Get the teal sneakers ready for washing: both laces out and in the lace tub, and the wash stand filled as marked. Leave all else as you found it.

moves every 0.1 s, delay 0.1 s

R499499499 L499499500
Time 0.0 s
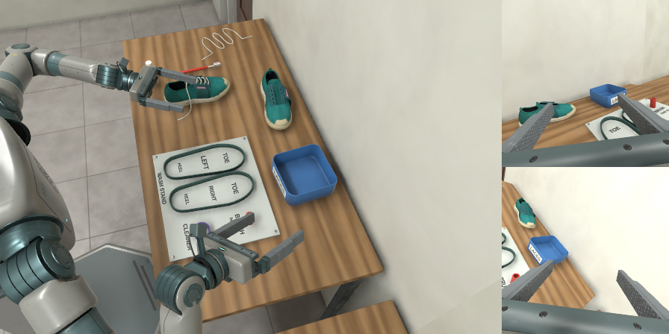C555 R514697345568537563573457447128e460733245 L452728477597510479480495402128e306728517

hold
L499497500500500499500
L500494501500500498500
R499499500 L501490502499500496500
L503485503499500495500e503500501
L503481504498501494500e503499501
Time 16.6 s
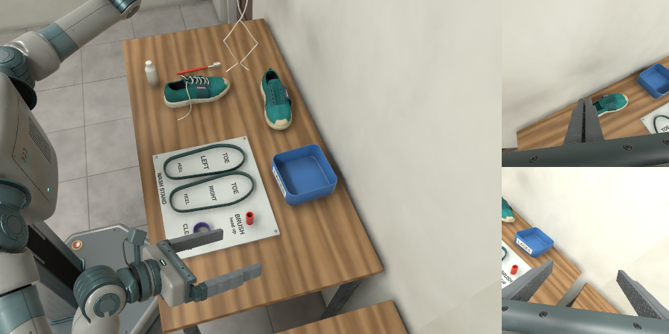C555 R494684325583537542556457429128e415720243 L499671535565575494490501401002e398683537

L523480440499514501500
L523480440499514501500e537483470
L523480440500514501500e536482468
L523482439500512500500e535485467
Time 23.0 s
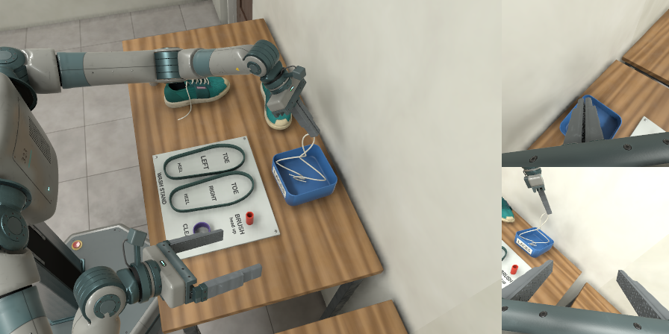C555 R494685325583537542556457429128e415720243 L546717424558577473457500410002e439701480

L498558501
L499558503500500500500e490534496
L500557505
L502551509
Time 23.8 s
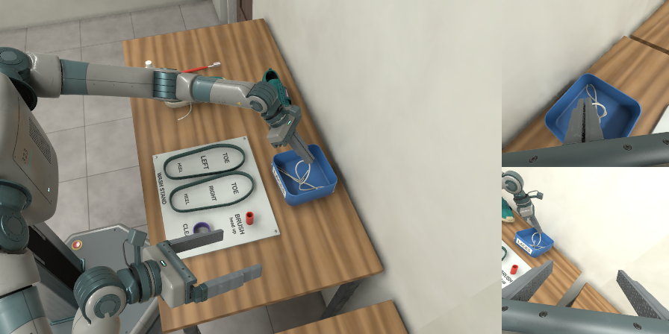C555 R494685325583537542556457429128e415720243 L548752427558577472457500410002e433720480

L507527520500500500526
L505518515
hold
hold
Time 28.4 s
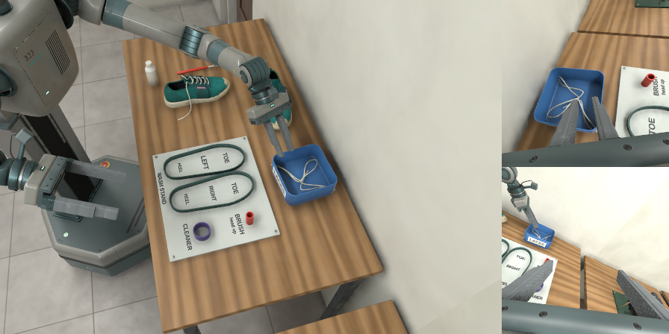C555 R429684358593537496514457411128e321720323 L528746431537577448418500442028e454718530

hold
hold
hold
hold
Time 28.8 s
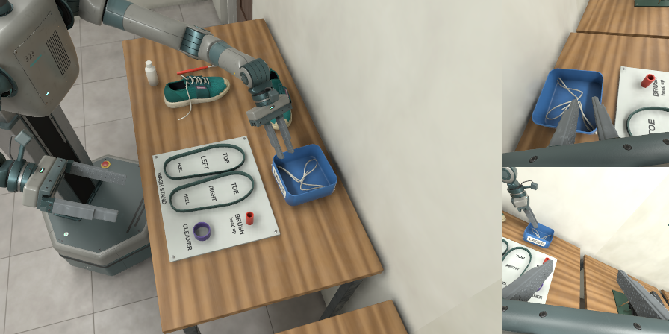C555 R429685356593537496514458410128e320720324 L528746429537577448418500443028e454718530

hold
hold
hold
hold
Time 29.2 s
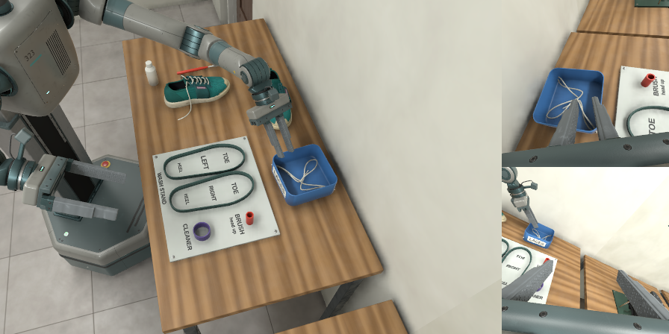C555 R429685357593537496514457411128e320720324 L528746430537577448418500443028e454718531

hold
hold
R508511510505500502500 L490499515500501501494
R517524519510500505500 L481500530499502503500
R527539529516500508500 L471501548499503504494
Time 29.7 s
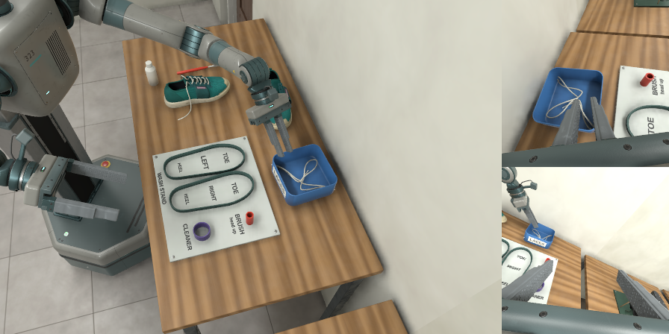C555 R430686358592538497514460410128e320720324 L527746431536577448418500443022e454718531

R533546536519501510500 L466501558498504506500
R536550539521501511500 L462501563498505506497
R536552541521501511500 L460501565498506506500
R535550545520500511500 L459501565498506506500
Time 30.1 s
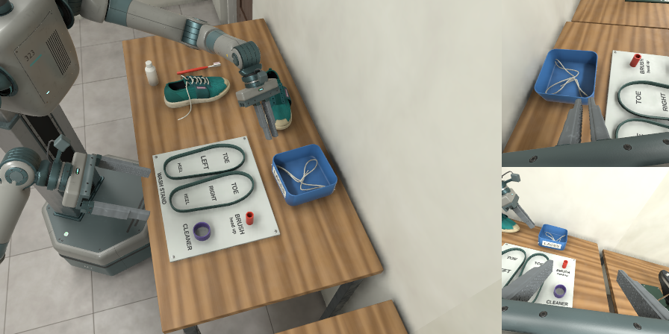C555 R441701369588548506516482403128e331725327 L517747449530578445416494446013e451723549

R533548549519499511500 L458501565499506507500
R530544554517499511500 L458501565499505507500
R528540558515498511500 L459501565499505507500
R524535562512498511500 L459501565498505507500
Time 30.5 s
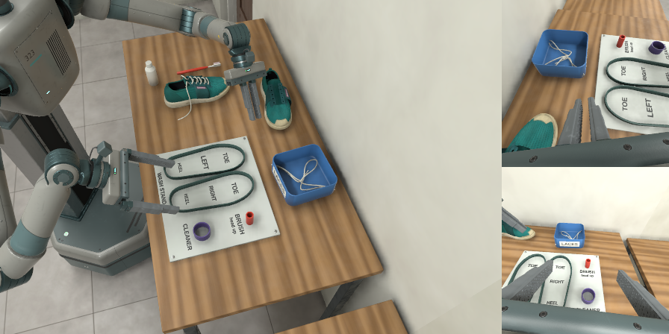C555 R453717384581556517518505402128e346737336 L504747470522579442413488451013e445726571

R522531565510497511500 L459501565498506507500
R519528568508497511500 L459501565498506507500e466497558
R518527569508496510500 L459500565499506507500
R516526570507496510500e545519547 L459500565499506507500
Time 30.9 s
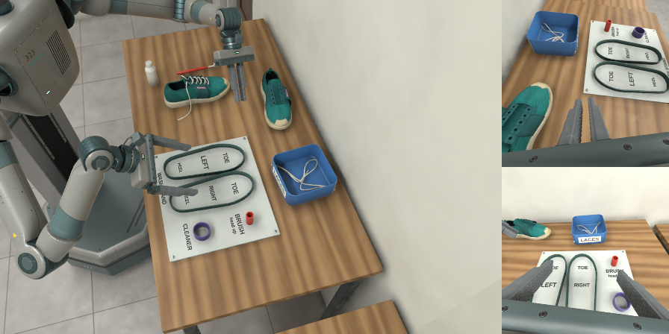C555 R460728406573563527519519404128e362744348 L491748491513579440412481457013e435726592

R514525570506496510500 L459500565499505506500
R511522570505497509500 L459500565498505506500
R508519571504496508500 L459500564498505506500
R503517572502496508500 L459500564499506507500
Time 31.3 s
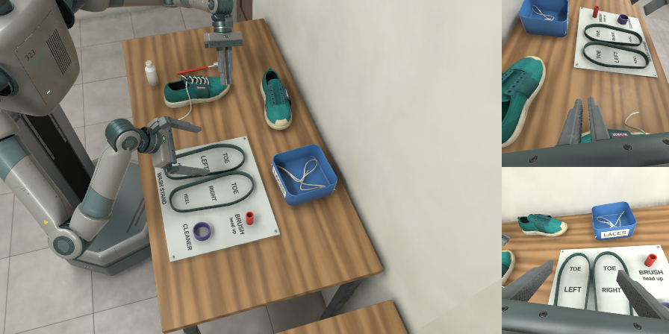C555 R465736429564569534520527406128e377750363 L478748512504578438411475462013e421722611

R500515573500496507500 L459500562499506507500
R497512573499496507500e536497545 L463500556499505506500
R495511573498496506500e536489537 L469500547499504505500
R493509572497496505500e538479529 L480499530
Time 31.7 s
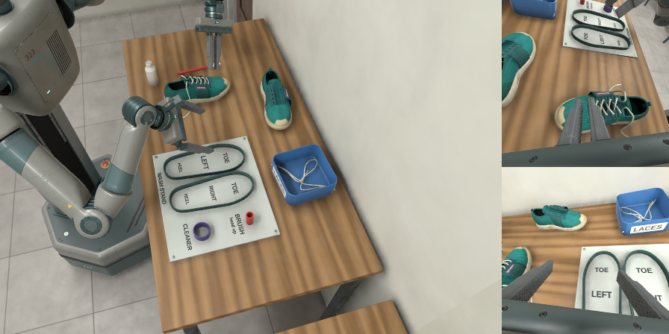C555 R466742453557574537522529407128e388752379 L465749532495577437411468467013e406711627

R491510571496495505500e539474526
R489510571496495504500e539472529
R486510571495496503500e539469532
R483509570494496502500e538467536
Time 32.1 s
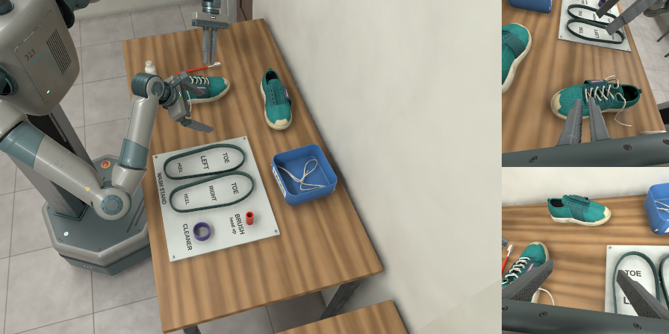C555 R463745476551578536525526407128e401745389 L462749538493577436411466469013e400704632

R480509569492496500500e537465542
R477509567491496498500e537460545
R474510566490497497500e538452549
R472509565489497496500e538444554
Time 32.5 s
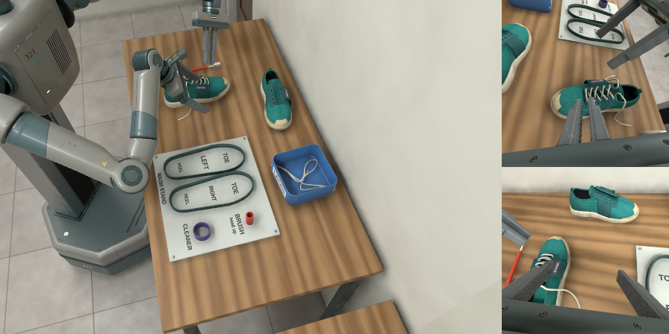C555 R457749499550581530529517406128e413733402 L462749538493577437411466469013e400704632

R472509563489497495500e534439561
R474508556489497495500e527440561
R478507546491497496500e517453555
R485504529494498498500
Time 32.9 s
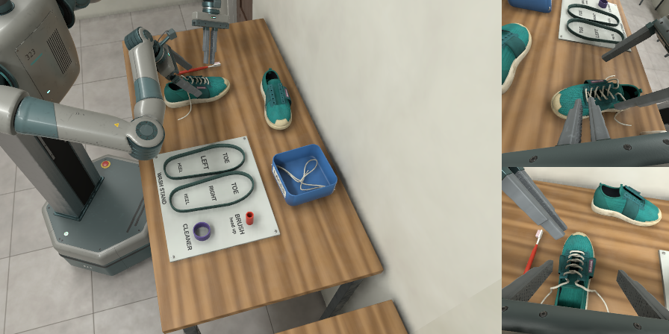C555 R449752520553582521532504405128e425715421 L462749538493577437411466469013e400704632

R491502514
hold
hold
hold
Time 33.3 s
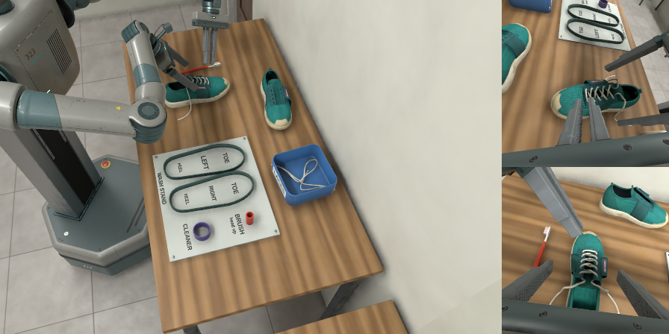C555 R446753525554582518533499406128e427708430 L462749538493577437411466469013e400705632

hold
hold
hold
R498498499 L498499499
L498500499
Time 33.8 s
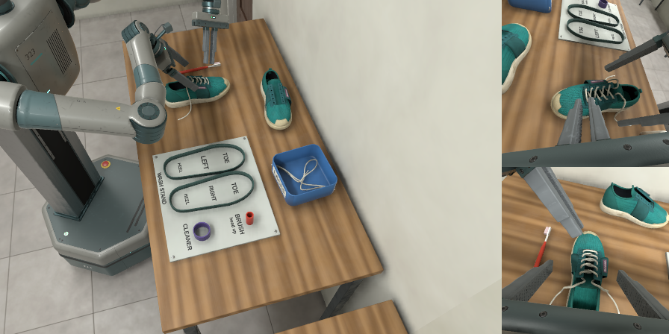C555 R446753525554582519533500406128e427708430 L462749538493577436411466469013e400704632

hold
hold
hold
R506512499
R513526499
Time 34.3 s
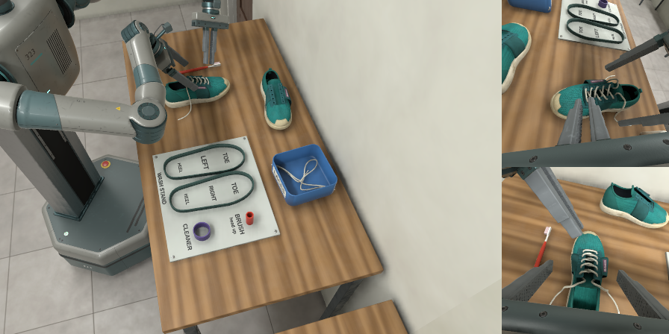C555 R446753525554582519533500406128e427708430 L462749538493577436411466469013e400704632

R520539499
R522543499
R519538500501499499500
R513530501
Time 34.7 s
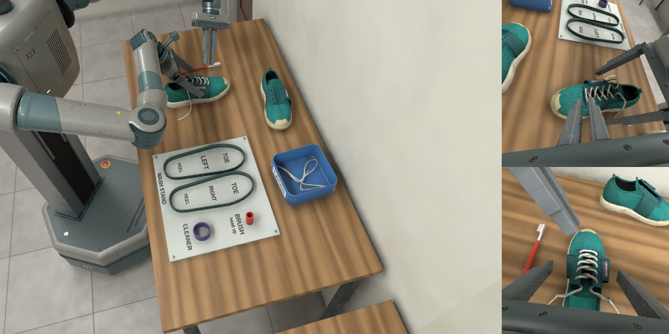C555 R452763525554582519533500406128e425713429 L462749538493577437411466469013e400704632

R507518502
R502508503
R499502502500500500500
hold
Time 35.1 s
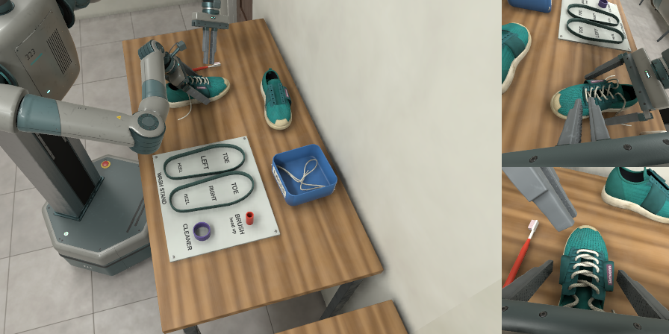C555 R455771526554582520534500406128e424717428 L462749538493577436411466469013e400704632

R498499500
R499499500500500500460
R499499500500500500460
R499499500500500500460
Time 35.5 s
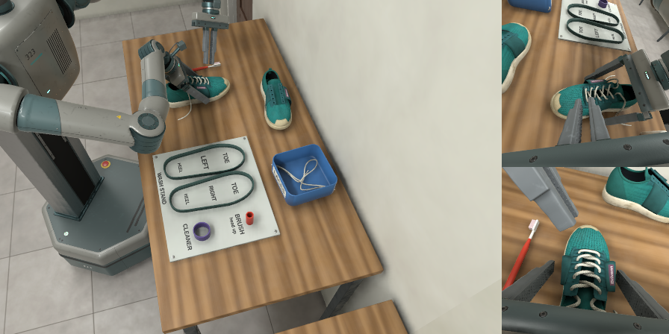C555 R455772526554582519534500406107e424717429 L462749538493577436411466469013e400704632

R498499499500500500490
R498499499500500500490
R499500499500500500490
R499500499500500500490
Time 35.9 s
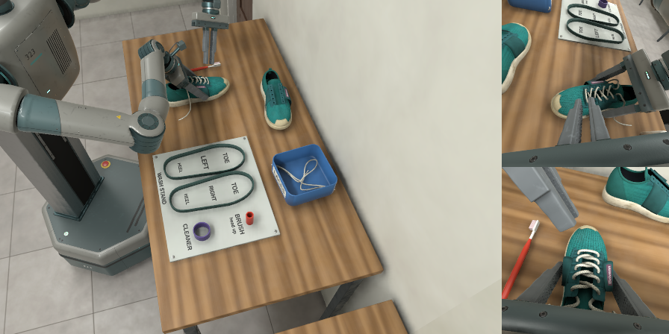C555 R455771527554582520534500406087e424717428 L462749538493577436411466469013e400704632

R499500499500500500490
R499500499499500500490
R499500500499500500490
R499500500499500500490
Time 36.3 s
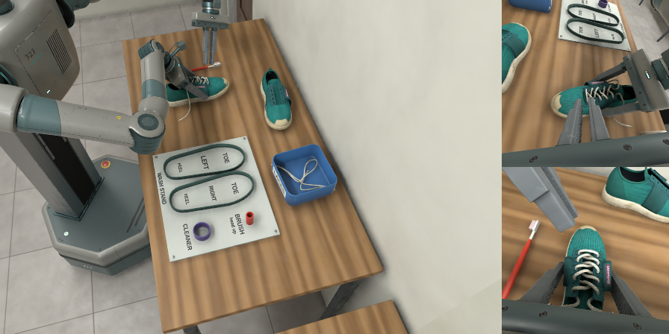C555 R455771526554582520534501406082e424717428 L462749538493577436411466469013e400704632

hold
hold
L499507489
L498515479
L498521472
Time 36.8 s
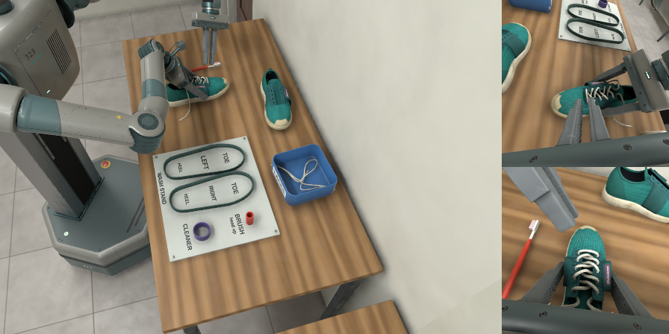C555 R455771526554582520534500406081e424717428 L462750537493577437411466469013e400705632

L498522472
L498519477
L497515482
L498508489
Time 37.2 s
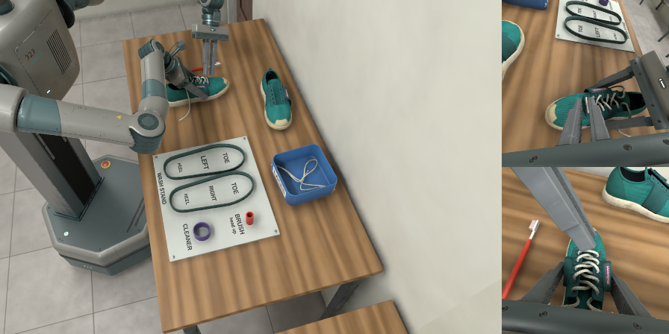C555 R455771527554582520534500406081e424717428 L462757529493577437411466469013e403713628

hold
hold
hold
L499499500500500500487
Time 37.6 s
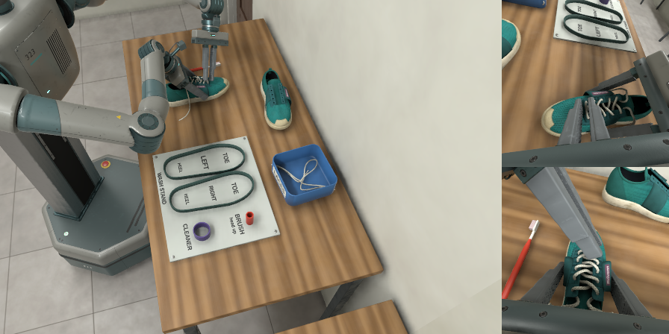C555 R455771527554582520534500406081e424717429 L461759526493577437411466469013e404715626

hold
hold
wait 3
L502493501
L504487501
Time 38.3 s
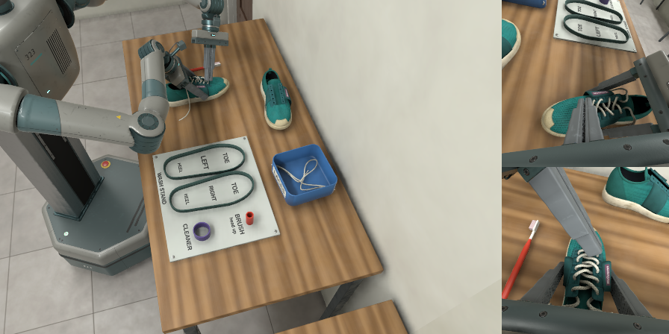C555 R455771527554582520534500406081e424717429 L461759526493577436411466469002e404715626

L505485502
R499500499 L504488501
L503491500
L502491500
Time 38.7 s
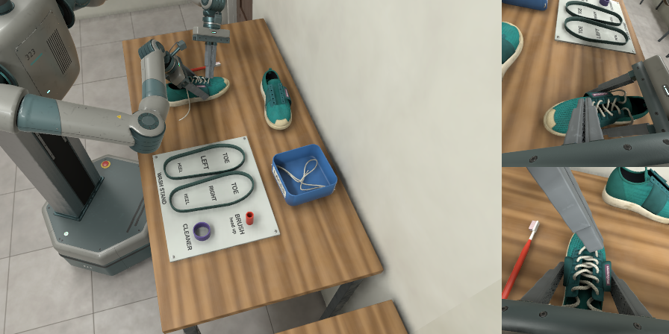C555 R455771527554582520534500406081e424717429 L463756527492577437411465469002e405715626

L502492500
L502492501
L502492501
L502492501
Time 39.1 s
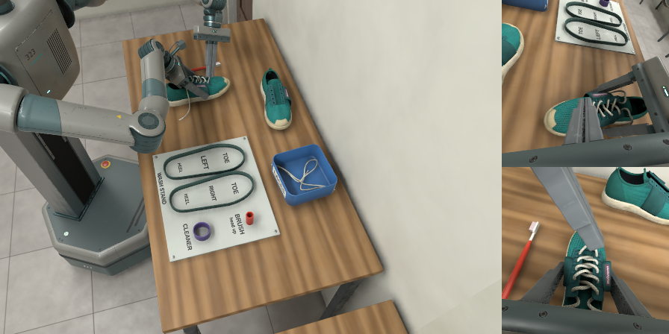C555 R456771527555581520534500406081e424717429 L463755527492577437411465469002e406715626

L503492500
L503492500
L503491500
L503491501
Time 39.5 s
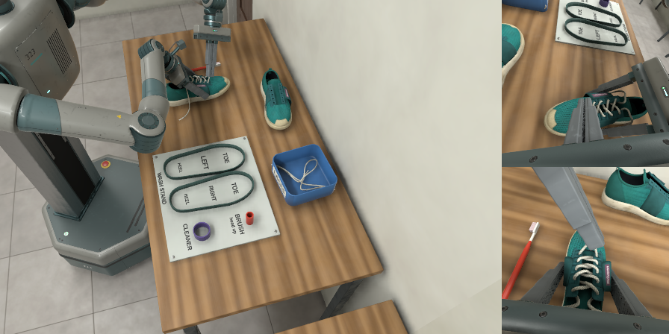C555 R456770527555581520534500406081e424717429 L463755527492577437411465469002e406714625

L503491501
L503491501499499499500
L503490501
L503490501
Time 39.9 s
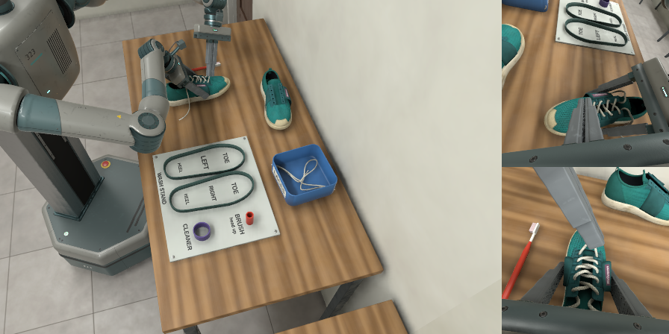C555 R456770527555581520534500406081e424716429 L463754527491577437412465469002e406714625

L504490501
L504490501
L504489501
L504489501
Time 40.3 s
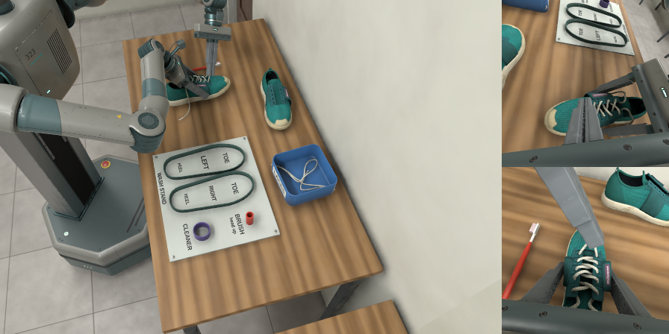C555 R456770527556581520534500406081e424716429 L464754527491577437412465469002e407714625

L504489501
L504489501
L505488501
L505488501
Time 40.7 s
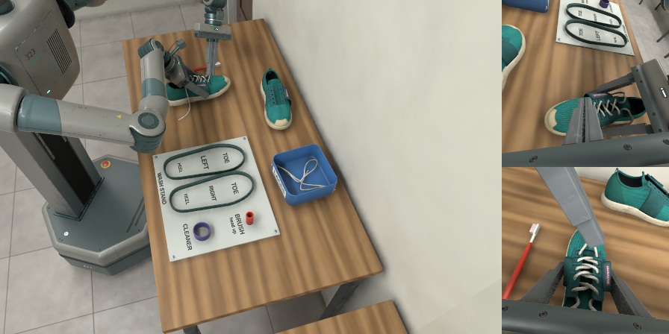C555 R456770527556580520534500406081e424716429 L464753527491577437412465469002e407714625

L505488501
L505488501
L505487501
hold
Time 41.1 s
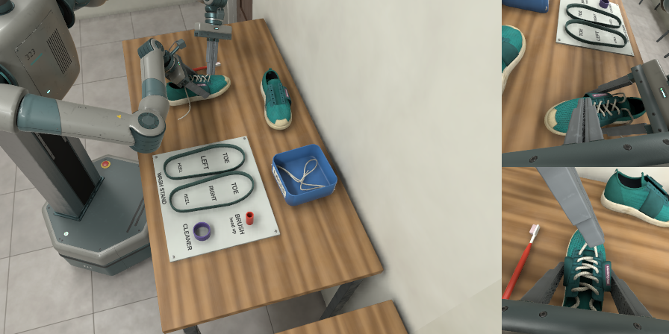C555 R456769527556580520534500406081e424716429 L464753527491577437412464469002e407714625

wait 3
L505488501
hold
L506487501
L506487501
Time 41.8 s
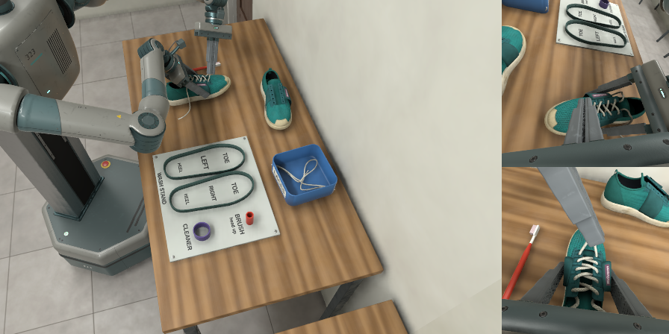C555 R456769527556580520534500406081e424716429 L464752527491577437412464469002e407714625

L506486501
L506486501
L506486501
L506486502
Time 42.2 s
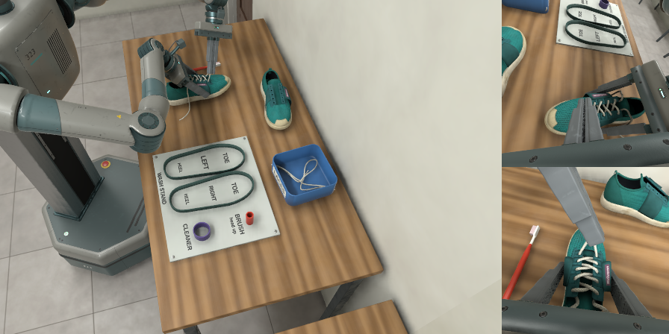C555 R457769527557580520533500406081e424716428 L464752527491577437412464469002e408714625

L507485502
hold
L507485501
L507485501
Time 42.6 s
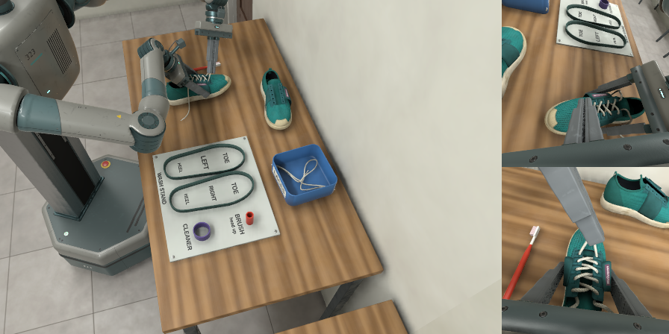C555 R457769527557580520533500406081e424716428 L464751528490577437412464469002e408714625

L507484501
L507484502
L507484502
L507484502
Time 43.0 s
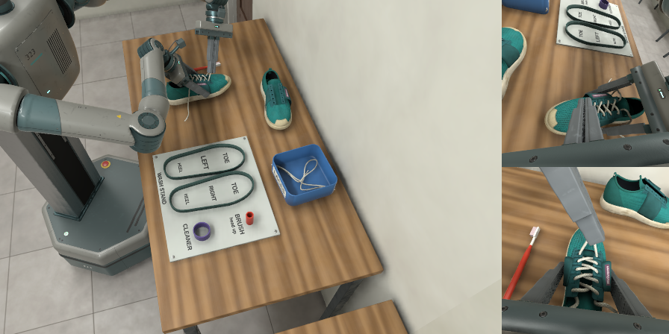C555 R457768527557579521533501406081e424716428 L465751527490578438412464469002e408714625

L508483502
hold
hold
hold
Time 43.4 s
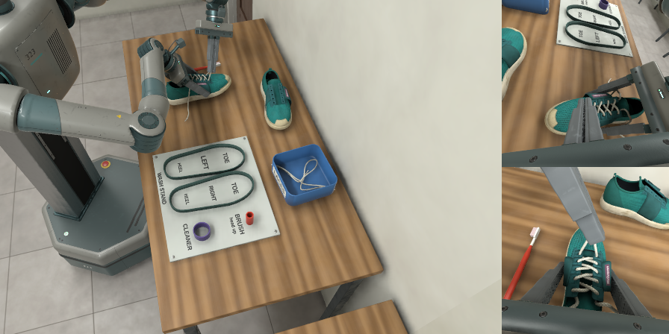C555 R457768527557579521533501406081e424716428 L465750528490578438412464469002e409714624

hold
L503495500
L498505499
L494514497
L491519497
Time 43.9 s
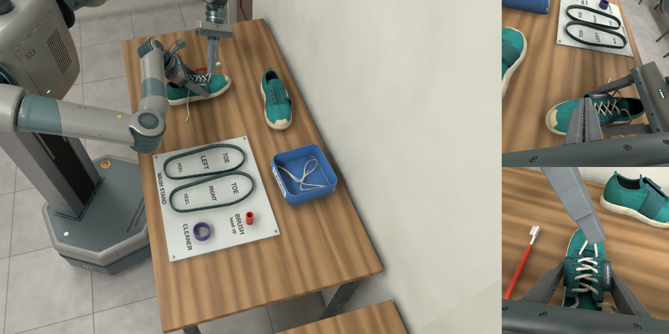C555 R456769527556580520533500406081e424716428 L465752527491577437412464469002e408714625

L492515497
hold
hold
hold
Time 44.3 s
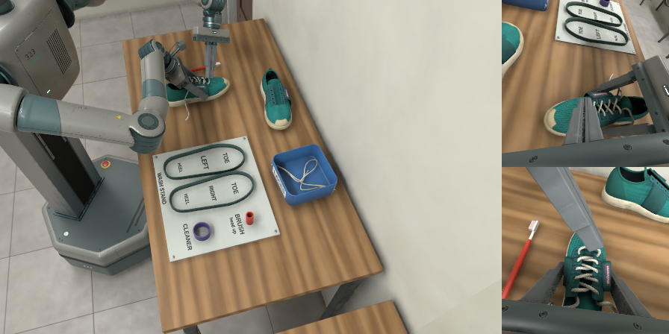C555 R455771526554582520533500406081e424717428 L462757527492577436412465469002e405715626

hold
hold
L500497500
L501494500
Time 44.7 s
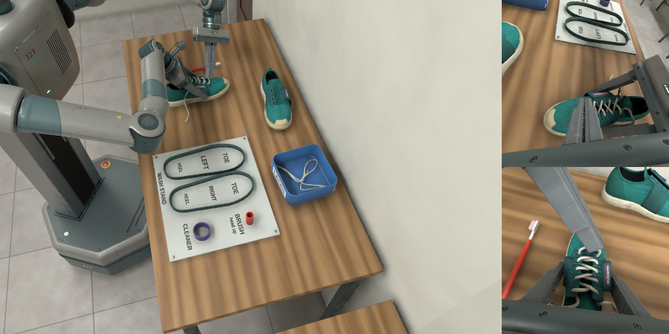C555 R455771526554582520533500406081e424717428 L462757527493577436412465469002e405715626

L502491501
L503490501
L503491500
L502492500
